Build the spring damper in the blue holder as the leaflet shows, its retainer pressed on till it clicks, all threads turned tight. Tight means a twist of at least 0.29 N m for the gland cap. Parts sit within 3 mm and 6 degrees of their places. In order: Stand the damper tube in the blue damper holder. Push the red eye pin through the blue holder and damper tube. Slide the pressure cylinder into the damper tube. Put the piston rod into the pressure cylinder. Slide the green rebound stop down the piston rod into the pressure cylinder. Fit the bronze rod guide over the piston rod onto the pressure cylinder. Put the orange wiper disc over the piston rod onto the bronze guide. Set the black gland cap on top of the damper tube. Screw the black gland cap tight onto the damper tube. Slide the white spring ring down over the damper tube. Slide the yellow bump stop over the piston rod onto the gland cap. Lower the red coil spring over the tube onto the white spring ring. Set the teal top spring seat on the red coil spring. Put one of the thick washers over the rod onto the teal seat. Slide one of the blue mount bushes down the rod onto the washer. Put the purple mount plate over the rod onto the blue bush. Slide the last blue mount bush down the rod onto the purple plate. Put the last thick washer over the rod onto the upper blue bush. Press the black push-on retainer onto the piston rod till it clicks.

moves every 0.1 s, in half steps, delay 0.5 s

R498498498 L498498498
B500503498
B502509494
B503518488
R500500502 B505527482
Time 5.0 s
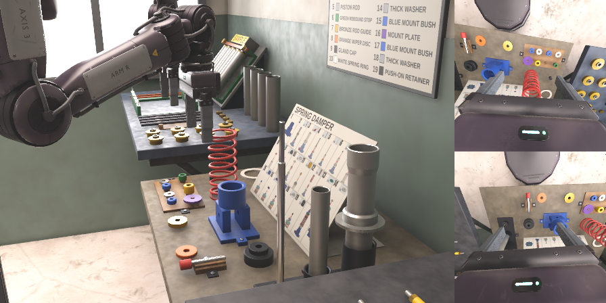C518 R480567483500600500469500595110e423538417 L456566564500600500469500595110e398468598

B507535477
B508541473
B509547470
B510550467
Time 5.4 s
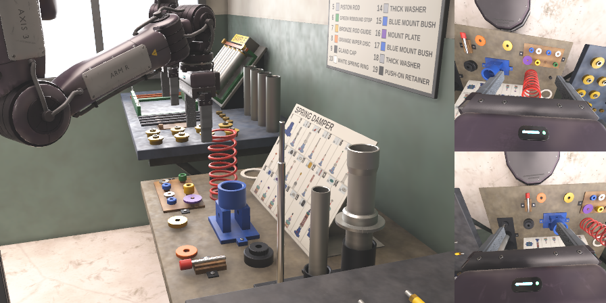C518 R480567484500600500471500596110e421538421 L457566565500600500471500596110e400468602

B511552465
B511553465
B510552466
B510550467
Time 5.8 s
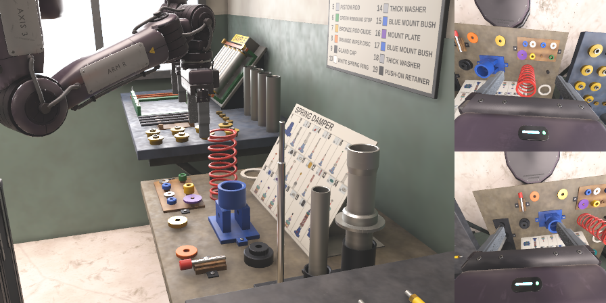C518 R479567496500600500478500598110e416538436 L463566578500600500479500598110e409468619

B509546469
B508541473
B506534478
B505526483
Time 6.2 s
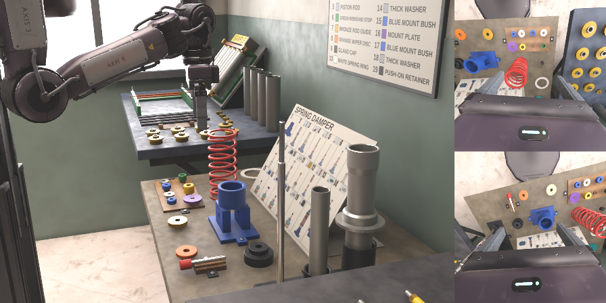C518 R480567510500600500489500599110e410538457 L473567594500600500489500599110e423468640

B503517488
B502509494
hold
hold
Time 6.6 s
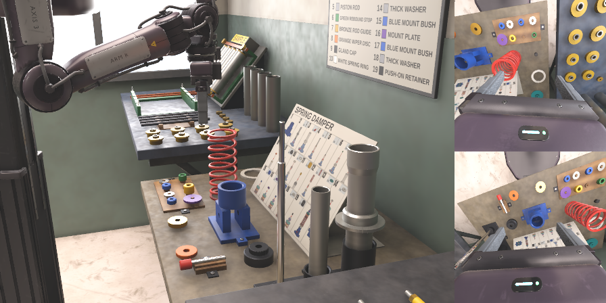C518 R481567521500600500498500600110e407538474 L481567605500600499498501600110e436468655

hold
hold
hold
hold
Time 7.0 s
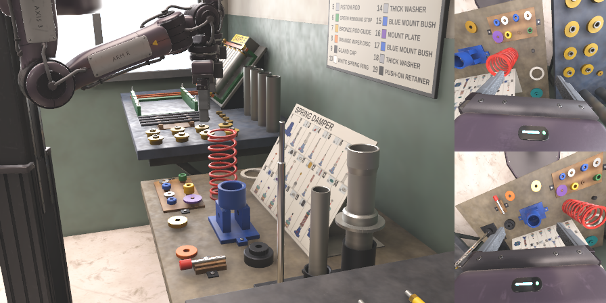C518 R482567523500600500500500600110e406538479 L484566607500600500500500600110e440468658

hold
hold
hold
R500498498 L498498498
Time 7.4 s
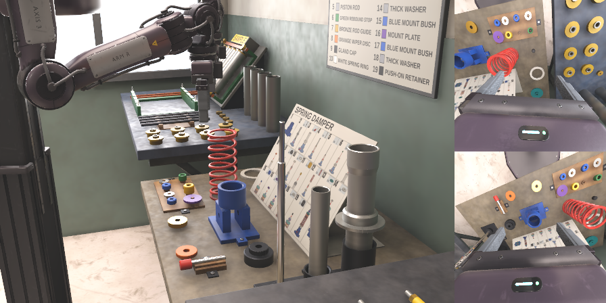C518 R481567523500600500500500600110e407538478 L484566607500600500500500600110e439468658

R508500502500494496500
R522500509498486488500
R536496513496476482500
R546492517495468476500e539496479
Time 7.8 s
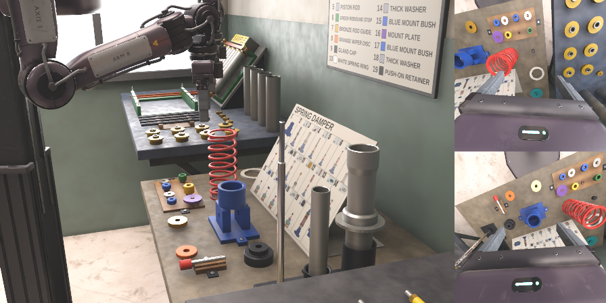C518 R481567523500600500500500600110e407538479 L484566607500600500500500600110e440468658

R553488525493460472500e549494473
R557484531491452470500e557492473
R557480535487444468500e561486471
R557478535481438466500e567480468
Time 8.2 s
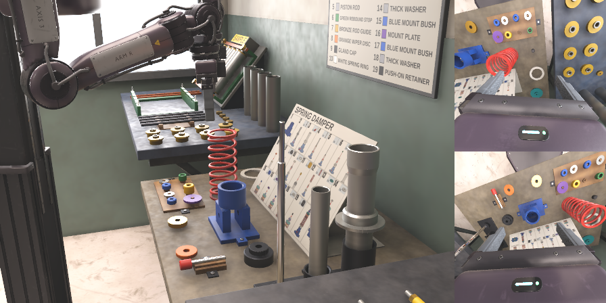C518 R487567525508600499489502599110e410538477 L484567608500600500500500600110e439468659

R559480535475434465500
R559486531471430465500
R557492523465428465500
R556498511459426467500e573450454
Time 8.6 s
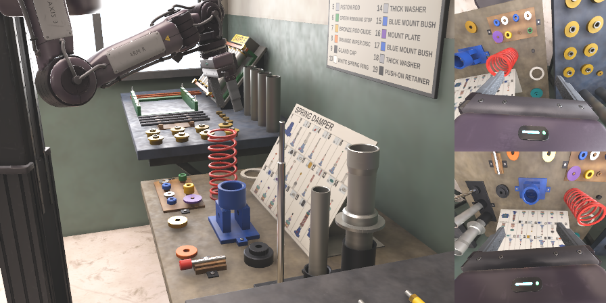C518 R500564532531595498456516588110e422536470 L484567607500600500500500600110e439468659

R556506497455426471500
R556514481451430473500
R555518461447434477500
R551520441444440483500
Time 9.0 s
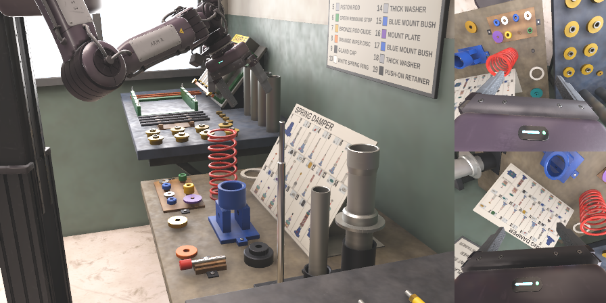C518 R513561539556583500427549548110e439528461 L484567608500600500500500600110e439468659

R548520423442446487500
R546516405440454491500
R545512391440460493500e527426463
R543508383444466497500e523424467
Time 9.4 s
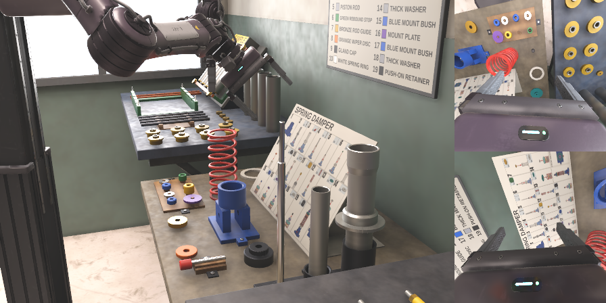C518 R526564536571571504431570483110e454513450 L484567607500600500500500600110e439468659

R541502379448474499500e513432468
R535498381454478501500e507440472
R529494385458482503500e501448474
R521492392464486505500e499454478
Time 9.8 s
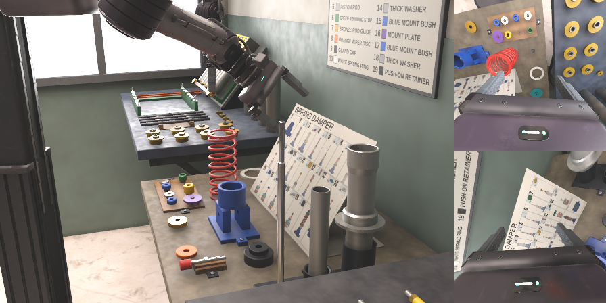C518 R537568516575566500453554430110e461497440 L484567607500600500500500600110e439468659

R516490404470490505500e498460482
R512490418474492503500e496470486
R508490436480494504500e496478490
R503492454488498504500e500486498
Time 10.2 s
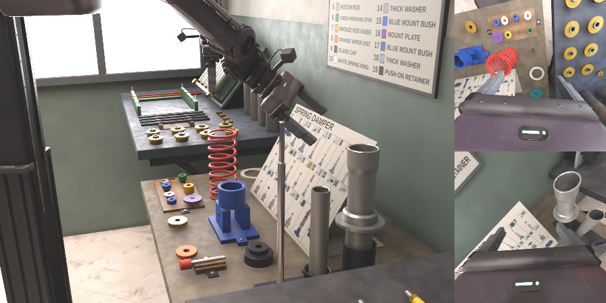C518 R546568489576564489467523408110e462482433 L484566607500600500500500600110e439468659

R501496476494500502500
hold
R498498498
hold
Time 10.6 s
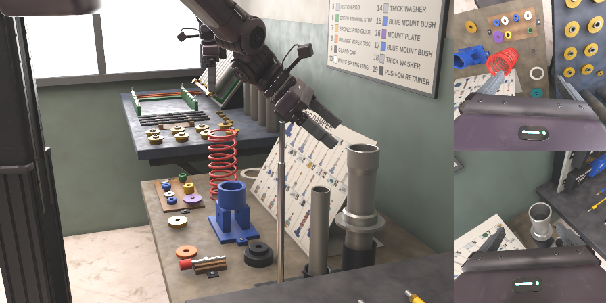C518 R549566471574564482474503404110e460475429 L484566607500600500500500600110e439468659

hold
hold
hold
R496498500
R494498500
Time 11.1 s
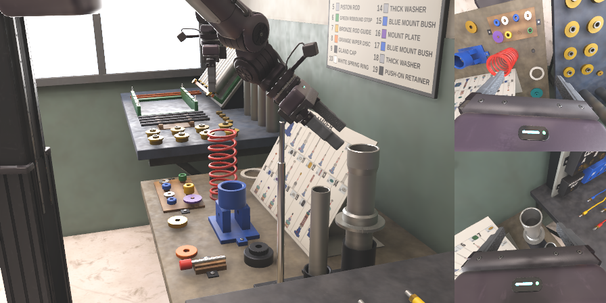C518 R549566468574564480474500404110e460474428 L484566607500600500500500600110e439468659

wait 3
R502516498498500500466
R508538496
R512560492
R516572488
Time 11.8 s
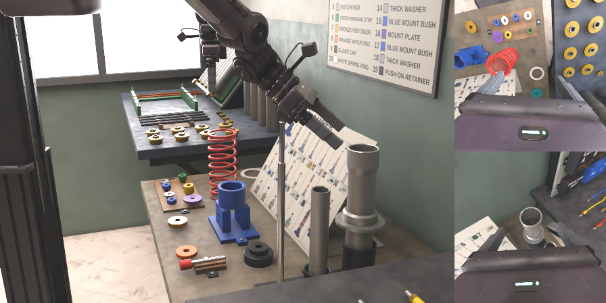C518 R549566468574564480474500404110e460474428 L484566607500600500500500600110e439468659

R526570487
R534558487500498500500
R532536489
R526518491
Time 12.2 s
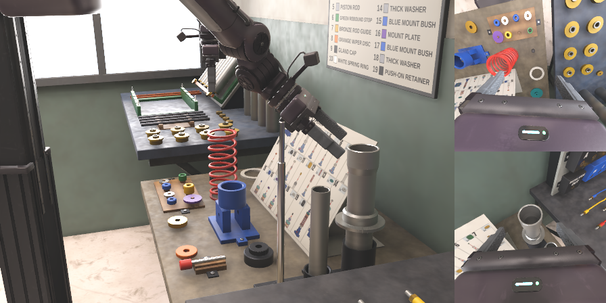C518 R551574467574564479473499404110e462477432 L484566607500600500500500600110e439468659

R514506494
hold
hold
R498498498500500500463
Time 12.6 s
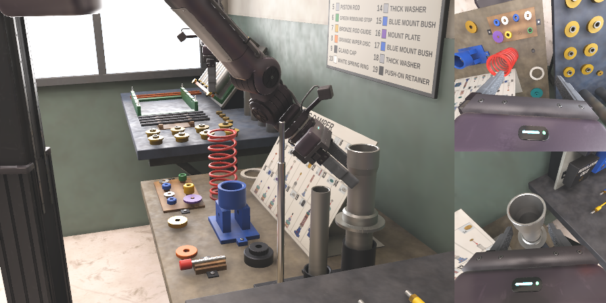C518 R558587464574564480474499403076e466485440 L484566607500600500500500600110e439468659

hold
hold
hold
hold
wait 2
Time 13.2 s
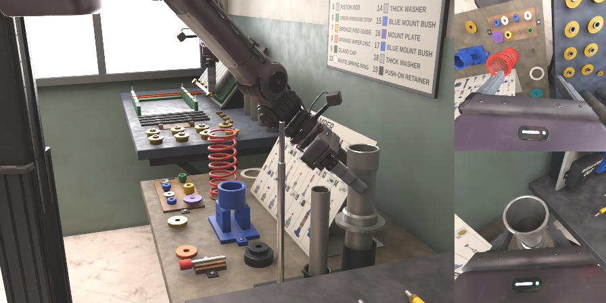C518 R560588463574564480474499403076e466487441 L484566607500600500500500600110e439468659

hold
R496480498502500498500
R496458496
R502430498
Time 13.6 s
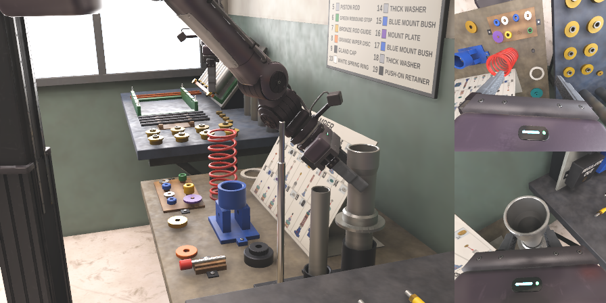C518 R561588463574565480474499403053e467487442 L484566607500600500500500600110e439468659

R504404500502500496500e497448472
R498384504
R498380506
R502384504
R500394506
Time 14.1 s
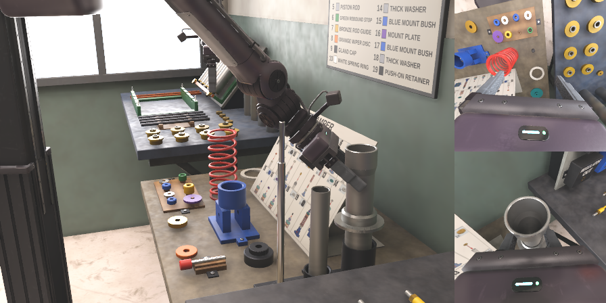C518 R560585463572566480474499403052e465483437 L485567607499600500500500600110e439469659

R477412521498504486500
R449434543497506478500
R425460558495504476500
R418474564495506474500
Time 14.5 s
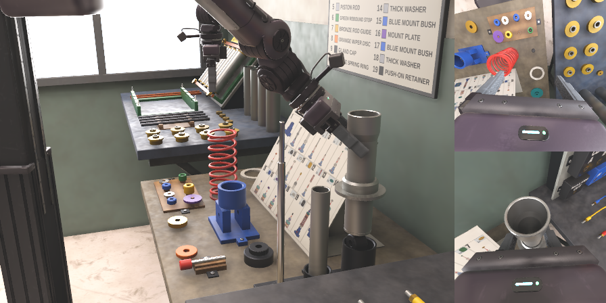C518 R559565463572566481475500403052e462472430 L484566607500600500500500600110e439468659

R416486568495508472500
R418490570495506474500
R420490568493506476500
R420490566493508476500
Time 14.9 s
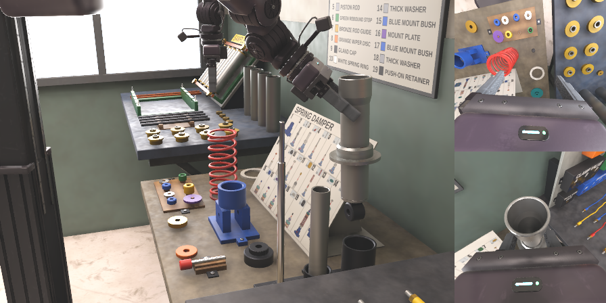C518 R552553468577560477472499404052e459469426 L484567607500600500500500600110e439468659

R420492570494506480500
R422488574496502486500
R430480576502498498500
R440476573506494512500
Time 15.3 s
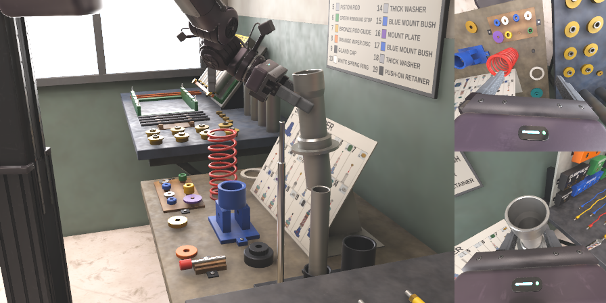C518 R533553482584545471468500405052e463474432 L484566607500600500500500600110e439468659

R461478561509492522500
R475480549511490524500
R473482555509490524500
R460490565508490520500
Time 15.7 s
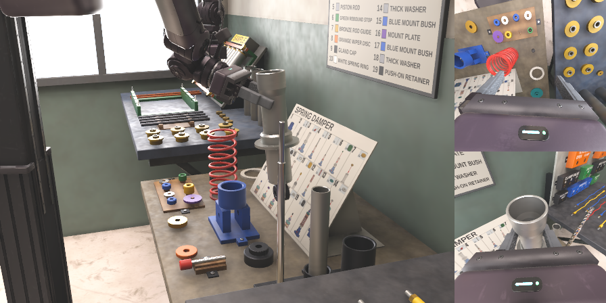C518 R517553498587537467464499407052e467485441 L484567607500600500500500600110e439468659

R454496565508492512500
R457494553504496504500
R463496539
R471498523500500502500
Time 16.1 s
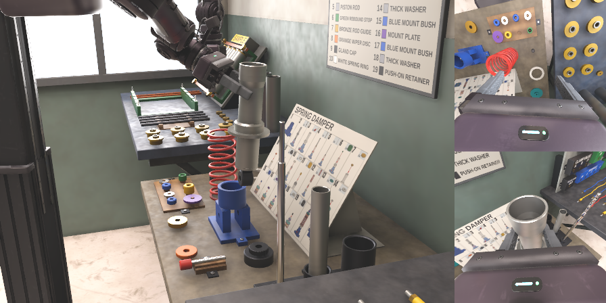C518 R509551511579556475470499405052e457500438 L484566607500600500500500600110e439468659

R482496510
hold
hold
hold
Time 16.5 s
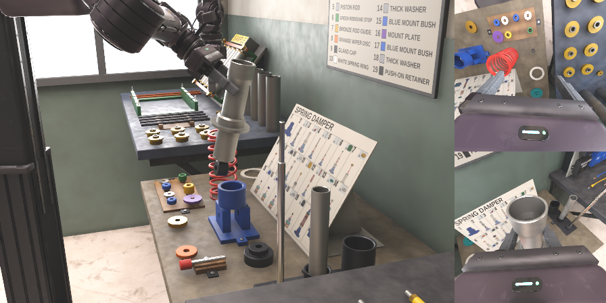C518 R500552523575564480475500403052e456507446 L484567608500600500500500600110e439468659

hold
R492488500500500496500
hold
hold
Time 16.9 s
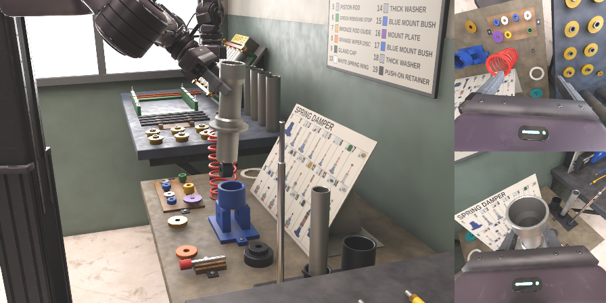C518 R498553525574565480474499403052e456509447 L484567607500600500500500600110e439468659

hold
R494490498500500496500
R494494500
R498508498
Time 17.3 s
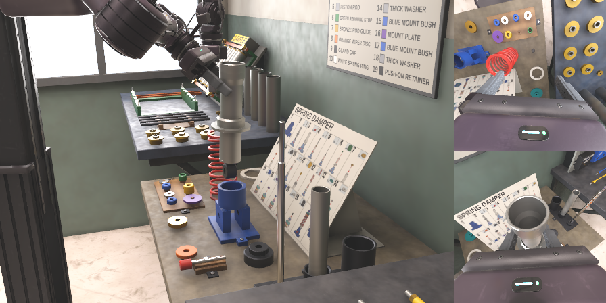C518 R498553526574565480474500403052e456509447 L484567608500600500500500600110e439468659

R500526496
R498538496
R496538498
R494536500
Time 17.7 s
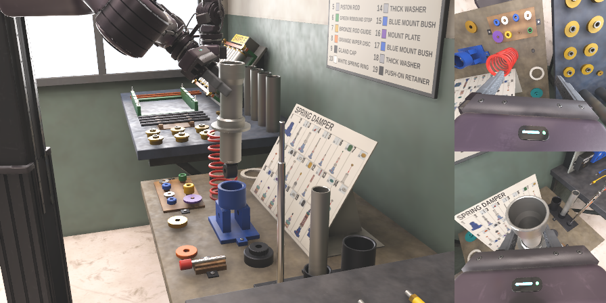C518 R498554526574564481475500403052e457508447 L484567607500600500500500600110e439468659

R492530498
R490522500
R486516500
R484518500
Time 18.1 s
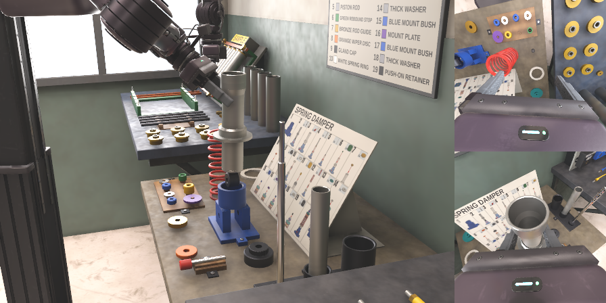C518 R499562525574564481475500403052e459506449 L484567607500600500500500600110e439468659

R486526502
R490536502
R492548500
R498540498
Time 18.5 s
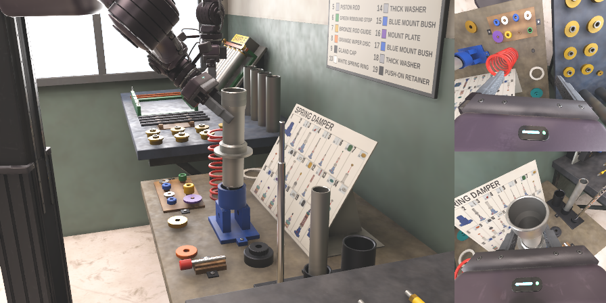C518 R499571526574564480475500403052e460506451 L484567607500600500500500600110e439468659

R494540498
R500510500
R496504498500498500500
R494496498
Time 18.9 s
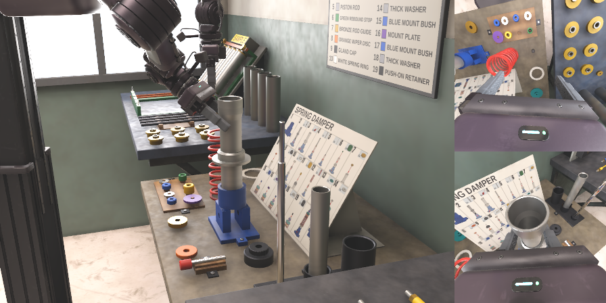C518 R497576526575562478472500404052e462507455 L484566607500600500500500600110e439468659

R494496498
hold
R496492498500500500500
hold
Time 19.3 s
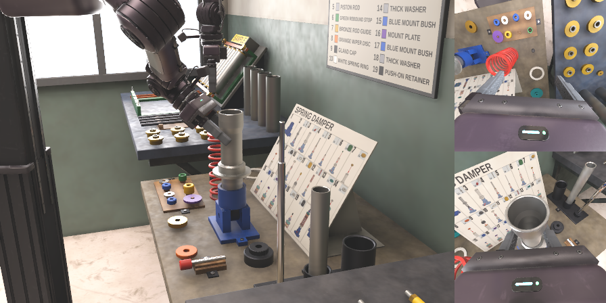C518 R497583526574564479473500404052e462507457 L484567607500600500500500600110e439468659

hold
hold
R494490498500500500500
hold
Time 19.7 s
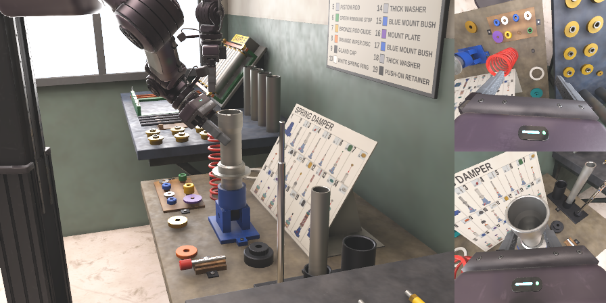C518 R497583526574564479473500404052e462508456 L484567608500600500500500600110e439469659

hold
hold
R494490498500500500500
hold
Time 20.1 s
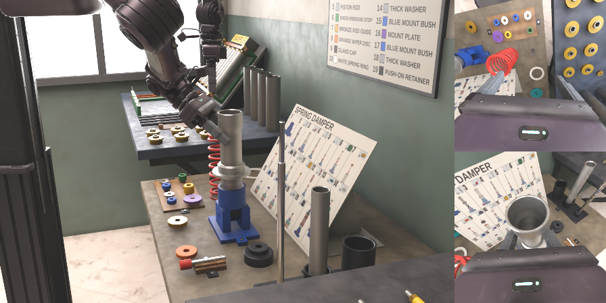C518 R497583526573565480473500404052e461508456 L484567607500600500500500600110e439469659

hold
hold
hold
R498498498500498498524
hold
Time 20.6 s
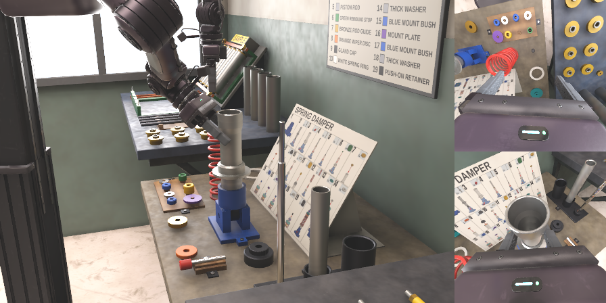C518 R497583526572566479472500404052e461508455 L484567608500600500500500600110e439468659

hold
hold
hold
hold
hold
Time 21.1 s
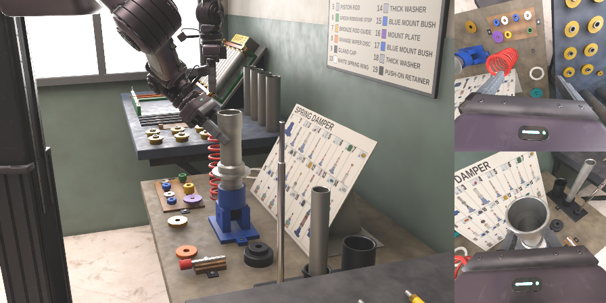C518 R497583526572566480472500404052e461508455 L484566607500600500500500600110e439468659

hold
R490500504498502498500
R472496511498506498500
R450498519502512500500
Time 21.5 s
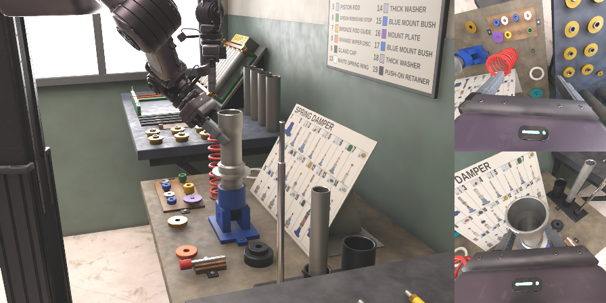C518 R497583526573565480473500404075e461508455 L484567607500600500500500600110e439468659

R429502524506520506500
R427518520510520514500
R444542507513512522500
R464560497517504528461
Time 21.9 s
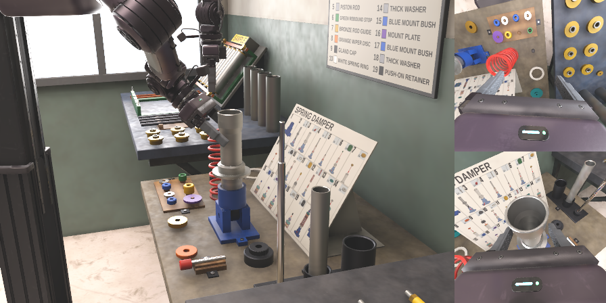C518 R495583526573565479472500404076e461509457 L484567607500600500500500600110e439469659

R474566491521500531500
R476568489521498531500
R476570487521496531500
R473570475519492526500
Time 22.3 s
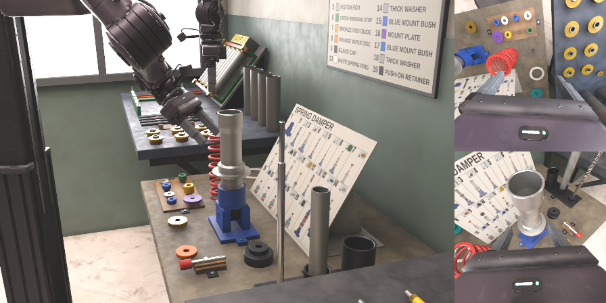C518 R481586532565572474460502408076e452519460 L484567608500600500500500600110e439469659

R471570453516486520500
R472562433512480512500e475478439
R478544415504474500500e498458432
R482526408498472490500e518446434
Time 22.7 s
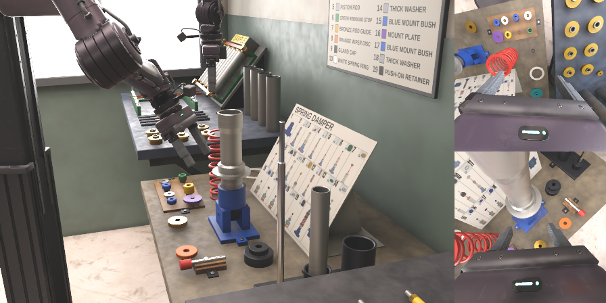C518 R476601530545588485459506409071e438525452 L484567607500600500500500600110e439469659

R486512410494472482500e523444445
R488502414493472478500
R490498416493472476500
R492500416493472478500
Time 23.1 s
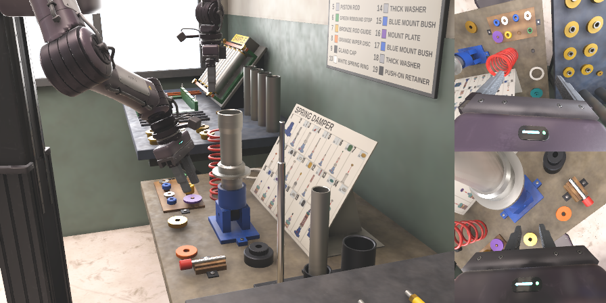C518 R470616519534594499469510405037e433520439 L484567608500600500500500600110e439468659

R494506418493472478500e483480472
R498514424492472480500e467494475
R498528434494472482500e464502483
R503536452496476488500e480510498
